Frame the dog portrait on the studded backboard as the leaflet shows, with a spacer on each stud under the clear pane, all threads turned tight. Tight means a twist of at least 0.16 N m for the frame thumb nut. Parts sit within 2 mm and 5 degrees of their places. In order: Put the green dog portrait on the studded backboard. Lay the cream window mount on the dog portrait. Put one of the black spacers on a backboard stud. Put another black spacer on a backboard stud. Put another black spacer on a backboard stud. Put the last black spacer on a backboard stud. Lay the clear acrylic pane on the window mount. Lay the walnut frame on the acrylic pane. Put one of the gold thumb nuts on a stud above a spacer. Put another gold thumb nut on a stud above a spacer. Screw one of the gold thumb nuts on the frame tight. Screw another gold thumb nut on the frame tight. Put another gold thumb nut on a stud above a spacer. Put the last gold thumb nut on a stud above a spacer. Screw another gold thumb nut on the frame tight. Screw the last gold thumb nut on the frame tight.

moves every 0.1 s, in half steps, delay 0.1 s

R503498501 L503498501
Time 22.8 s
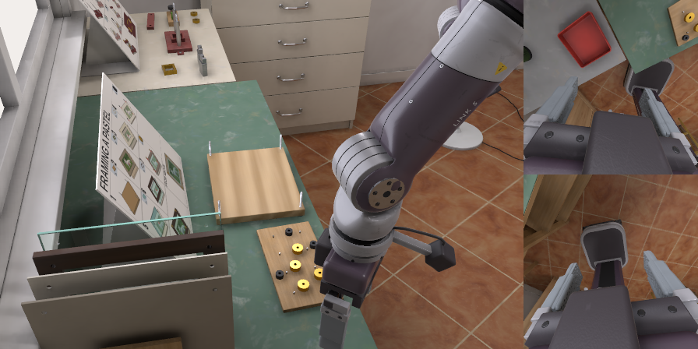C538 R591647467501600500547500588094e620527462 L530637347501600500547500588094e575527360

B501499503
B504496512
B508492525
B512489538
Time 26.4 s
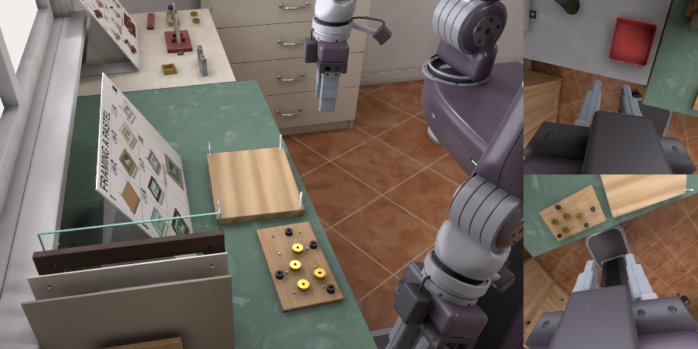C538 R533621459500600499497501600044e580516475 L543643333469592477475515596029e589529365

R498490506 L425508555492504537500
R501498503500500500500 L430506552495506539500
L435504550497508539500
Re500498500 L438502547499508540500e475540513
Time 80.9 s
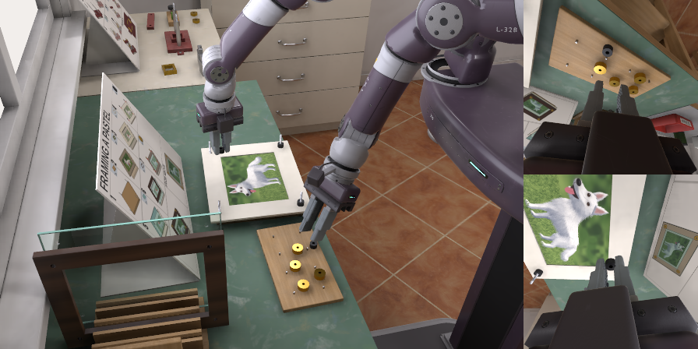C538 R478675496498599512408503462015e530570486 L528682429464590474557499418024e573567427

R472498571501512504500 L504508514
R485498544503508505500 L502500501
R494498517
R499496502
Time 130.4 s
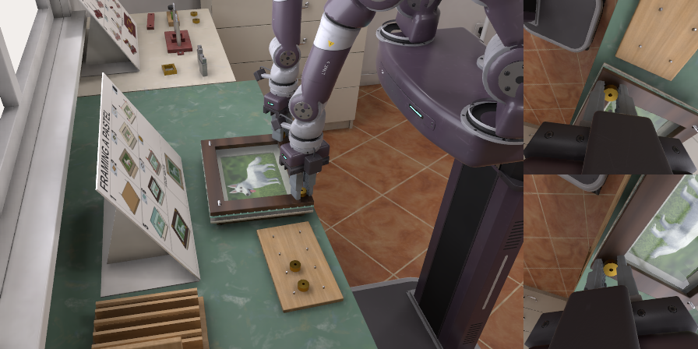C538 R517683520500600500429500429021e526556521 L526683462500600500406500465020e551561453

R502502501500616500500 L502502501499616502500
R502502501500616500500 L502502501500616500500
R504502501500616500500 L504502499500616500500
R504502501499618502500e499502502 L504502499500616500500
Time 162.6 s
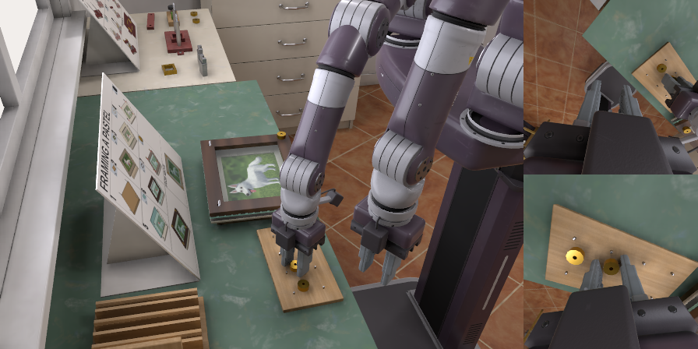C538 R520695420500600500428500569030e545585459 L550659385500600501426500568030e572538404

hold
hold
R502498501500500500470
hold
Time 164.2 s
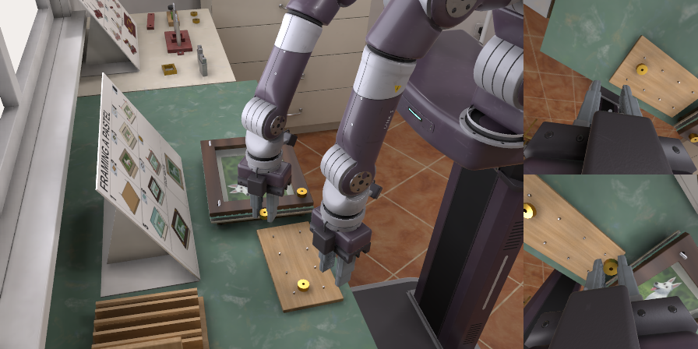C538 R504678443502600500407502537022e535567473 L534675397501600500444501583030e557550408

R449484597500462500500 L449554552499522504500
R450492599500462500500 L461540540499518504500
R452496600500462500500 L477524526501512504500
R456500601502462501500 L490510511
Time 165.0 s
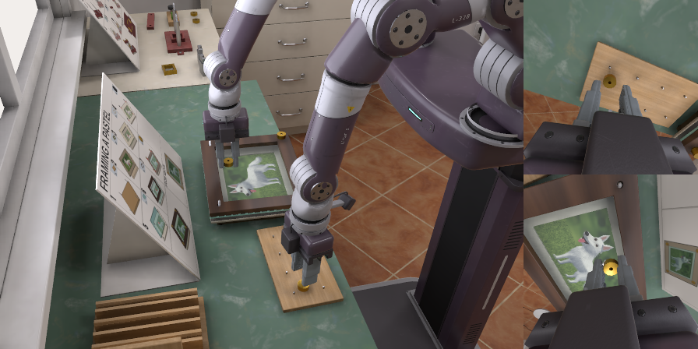C538 R484675483503600500401502484022e521562497 L524686407500600500458500591030e546563415

R459498602501464503500
R461496603501464503500
R468498589501468503500
R475498568501474503500
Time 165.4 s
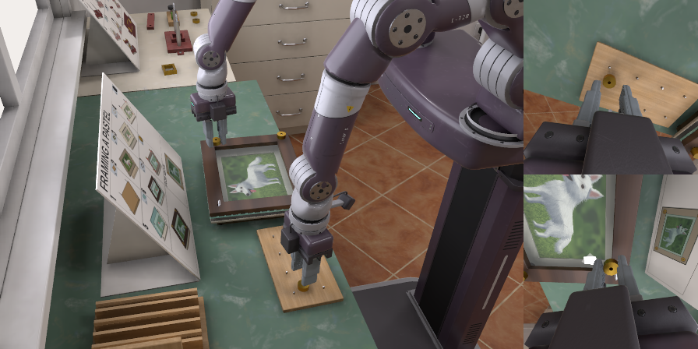C538 R475675504501600500409501459022e517562510 L524686407500600500458500591030e546563415

R486498542501484503500
R494498519
hold
hold
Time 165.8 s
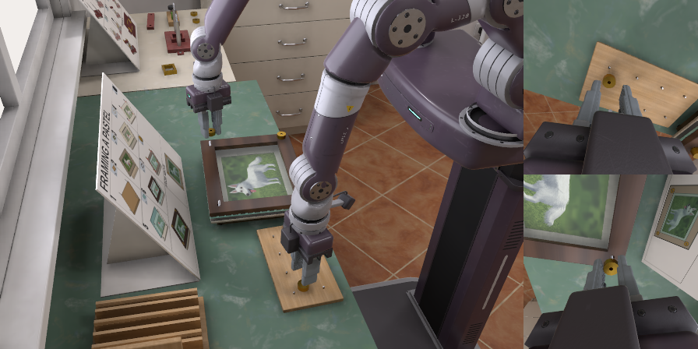C538 R472675511500600500413500450022e515563516 L524686407500600500458500591030e546563415

hold
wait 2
R503498499 L503498499
hold
L501498498
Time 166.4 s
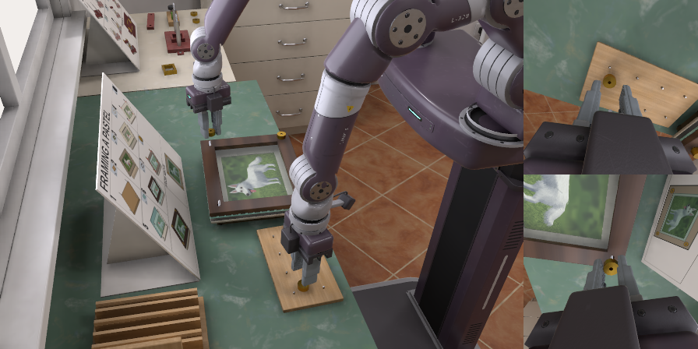C538 R472675511500600500413500450022e515563516 L524686407500600500458500591030e546563415

hold
hold
R499508508 L504518499
R495518515 L504536499500498500500
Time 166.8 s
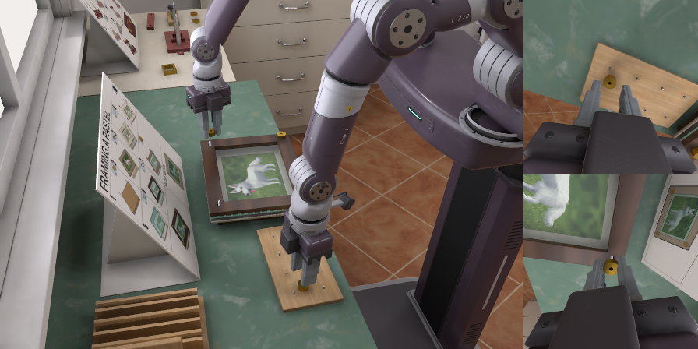C538 R472675511500600500413500450022e515563516 L523686407500600500458500591030e546563414

R496522513 L503540499
R498520506 L500534500
R501516503 L502520501
R502514501 L502506501500500500470
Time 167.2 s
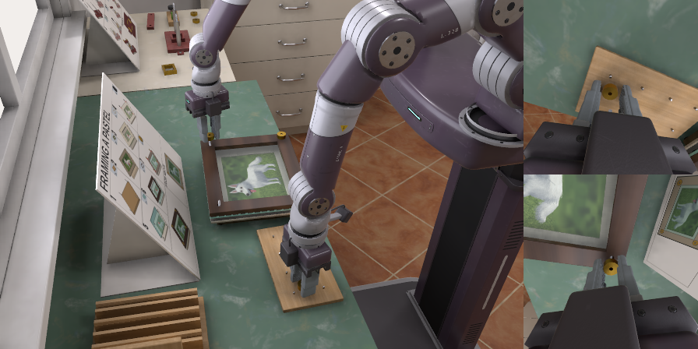C538 R471680513501600500413500450022e514567517 L524695407500600500457500590030e544570413

R502508501
hold
hold
L502494501
L501476503499498502500
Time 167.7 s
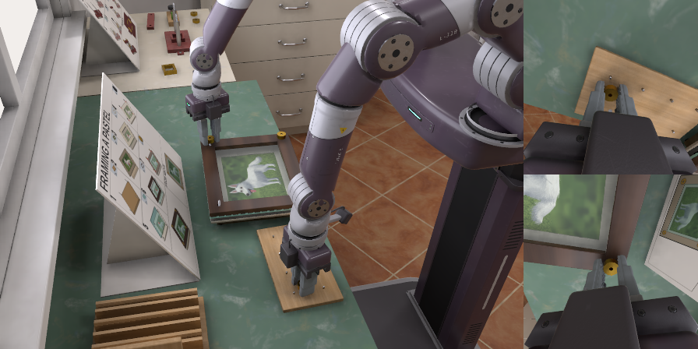C538 R471682513500600500413500450022e513569517 L524695407500600500457500590020e544571413

L496456507500492500500
L477458524500474500500
L458470543501454498500
L446478554503442499500
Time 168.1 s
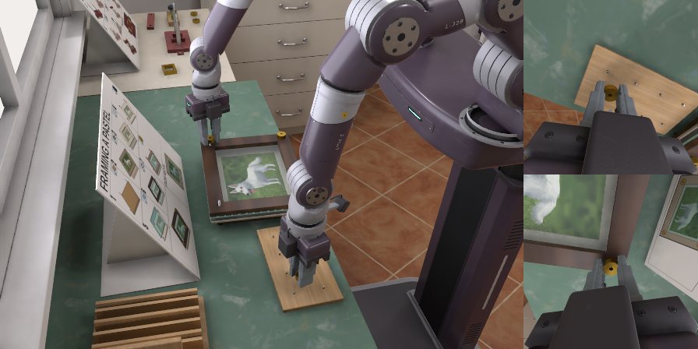C538 R471682513500600500413500450022e513569517 L522689408500600499453500588020e545565416

L441480556503438499500
L442480559503436499500
L445480557502436501500
L447478558500436500500
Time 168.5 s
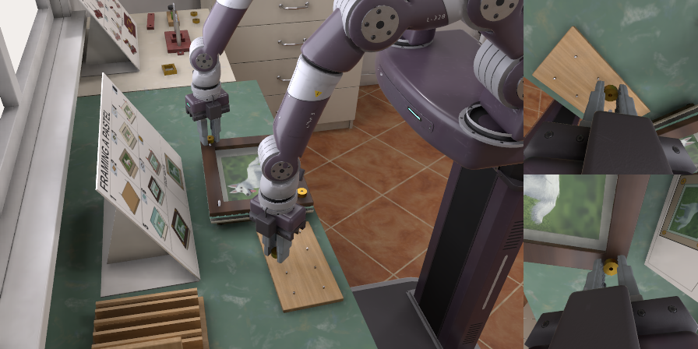C538 R471682513500600500413500450022e513569517 L509684420502600500418502557020e541565424

L446478560500436500500
L446478560500436500500
L449478559501436503500
L449478559501438503500
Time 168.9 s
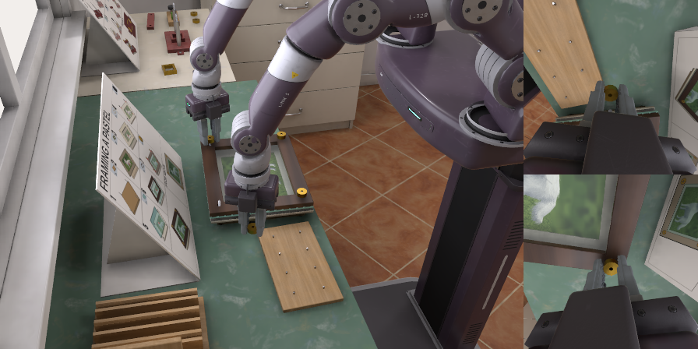C538 R471682513500600500413500450022e513569517 L498680432502600500401502514020e537566433

L451478559499438502500
L452482560499438502500
L456486557501440503500
L465492547501450503500
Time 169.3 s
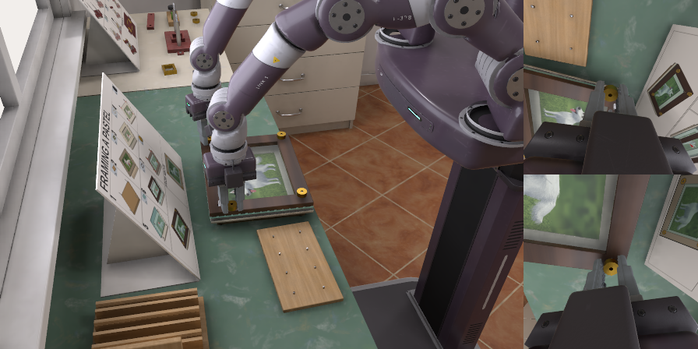C538 R471682513500600500413500450022e513568517 L487676445501600499405501469020e535569440

L476494534501464503500
L490496518499482502500
L499498504500494500500
hold
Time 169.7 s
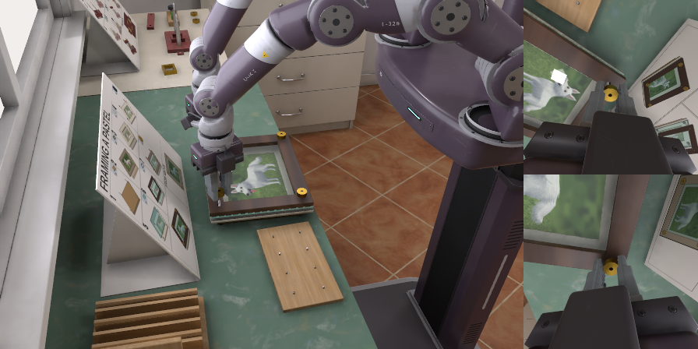C538 R471682513500600500413500450022e513568517 L481675452500600500417500445020e533572444

hold
hold
hold
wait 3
R503504499 L502510507
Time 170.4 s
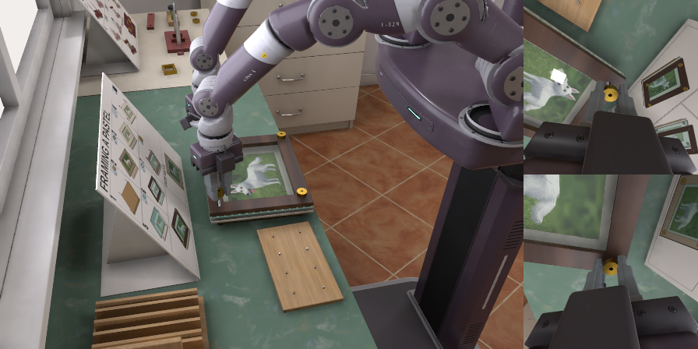C538 R471682513500600500413500450022e513568517 L481675452501600500417500444020e533572444

R503508499 L502520513
R503506499 L502522513
L502518507
L502516501
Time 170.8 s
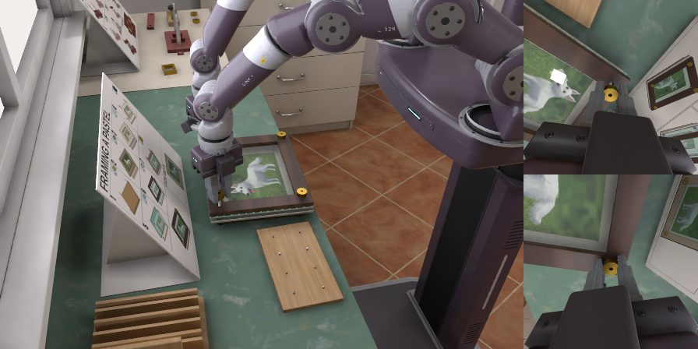C538 R471683513500600500413500450022e513569517 L481679455501600500417501444020e532576445

L503514499
L503508499
L503504499
hold
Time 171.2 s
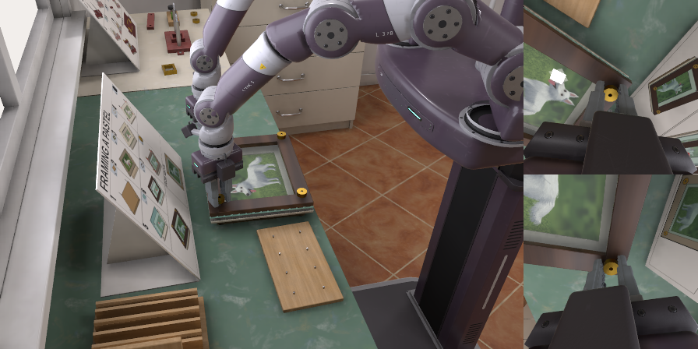C538 R471683513500600500413500450022e513569517 L481682455501600500417500444020e532578446

hold
L503504499
L503508499
L503506499
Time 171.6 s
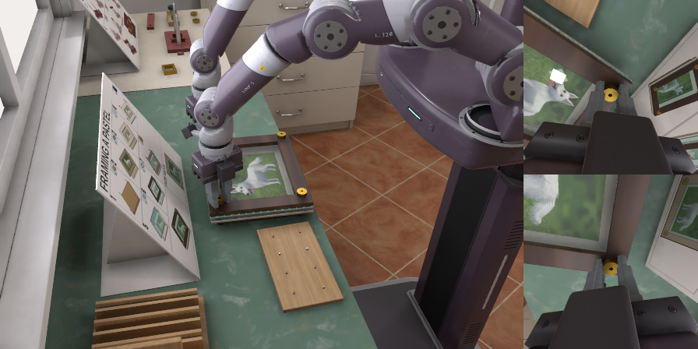C538 R471683513500600500413500450022e513569517 L481683455500600500417500444021e532579446

hold
hold
R502500501500544500500 L503502499500548500500
R502502501500590500500 L503502499499598502500
R502502501497612501500 L503502499499620502500
